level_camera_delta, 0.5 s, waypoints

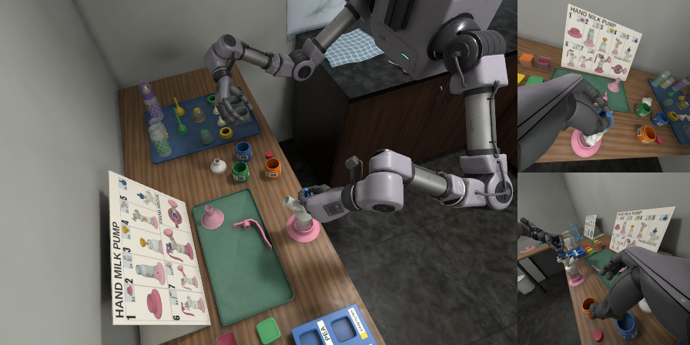R -96 689 782, 67 63 -39, -47 -5 -88, 56, tips 15 11 124, 24 82 125, 5 82 125, -14 82 121, -36 83 109. L 83 694 458, -26 62 74, 84 -23 49, 0, tips 14 -37 124, 21 -56 125, 5 -45 63, -12 -43 56, -28 -40 51. Base. Camera 1733, -6 79 61, 100 7 0

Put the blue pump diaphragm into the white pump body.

R500500500t500499500i500500500m500500500r500500500l501500500 L500515502497500496500t507482493i499518492m500500500r500500500l500500500 B500500500
